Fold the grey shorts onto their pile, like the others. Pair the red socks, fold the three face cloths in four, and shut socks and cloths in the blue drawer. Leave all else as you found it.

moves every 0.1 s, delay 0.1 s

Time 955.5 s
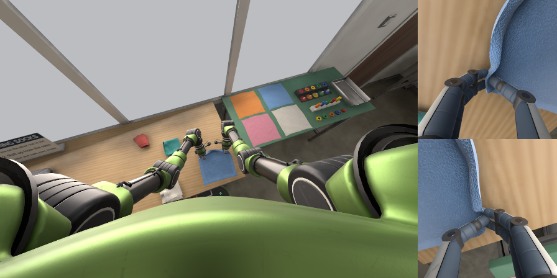C566 R528752342500600499501501600000t500496643i512502645m488502645e543649289 L484752330500600500552500415000t500511645i512493647m488494647e451651275 E495566

R503488489506501502500 L502488490506500502500
R503488490506501502500 L502488490506500502500
R502492493 L502491493
hold
R500498499
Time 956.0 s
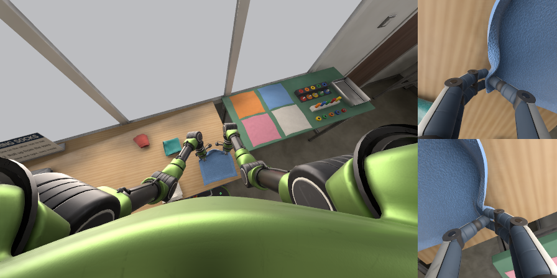C566 R528748340498600506502494600000t500496643i512502645m488501645e546653279 L484748328498600507552507415000t500511645i512493647m488494647e449654267 E495566

hold
hold
hold
hold
R501494494503499501500 L501494494503500501500
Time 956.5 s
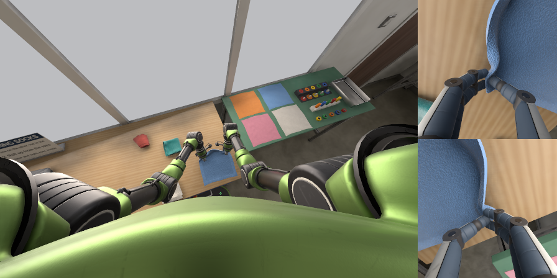C566 R529748340498600506502494600000t500496643i512501645m488501645e546653277 L484748328498600507552507415000t500511645i512493647m488494647e449654266 E495566

R502489491506499502500 L502489491506500502500
R504484487508499502500 L503485487508500503500
R504483486509500502500 L503484486508500503500
R503487489 L502488489506500502500
R501493494504500501500
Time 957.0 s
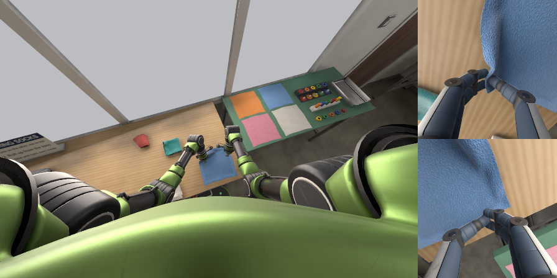C566 R530743336495599515501485599000t500496643i512501645m488501645e548655268 L485743324495599515552515416000t500511645i512493647m488494647e447655258 E495566

hold
Rt500508496i500492496m500492496
R500500500t500501500i500497499m500497499
Rt500497501i500501500m500501500
hold
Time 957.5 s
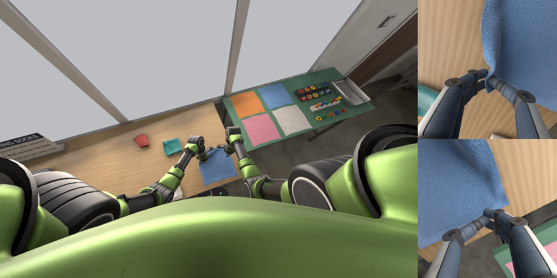C566 R530742336495598517501483599000t500495644i512502646m488502646e549656264 L485742324495598517552517416000t500511645i512493647m488494647e446656255 E495566

hold
hold
Ri500499500m500499500
R499500502499499500500t500499500i500501500m500501500
R498501505497497499500t500490502i500511502m500511502
